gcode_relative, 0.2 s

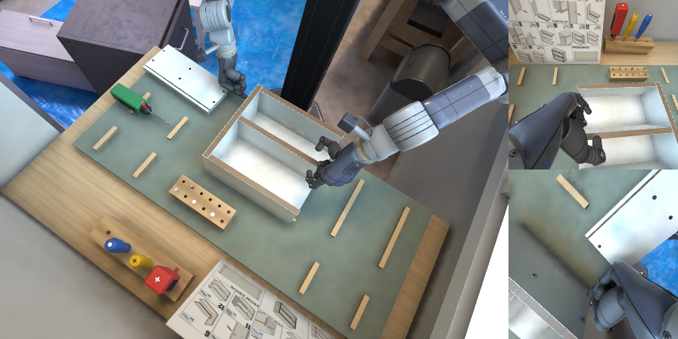R 362 -56 84, 4 87 -50, 16 -50 -85, 0, tips 21 44 80, 17 46 124, 6 43 74, -10 40 67, -22 39 60. L 506 209 209, -30 -58 -76, -86 -18 48, 28, tips 16 -18 108, 16 -79 111, 6 -43 74, -10 -40 66, -22 -39 60. Base. Camera 830 186 840, -34 -12 -93, -51 86 7

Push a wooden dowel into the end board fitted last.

T1 G91 G1 X-3.9 Y6.1 Z-9.1 A0.2 B0.6 C-0.4 S0.0
T2 G91 G1 X23.0 Y-29.7 Z1.5 A3.3 B-4.1 C-6.6 S16.9
T2 M100 (thumb) 0.8 -3.9 -0.1
T2 M100 (index) 1.2 7.5 0.1
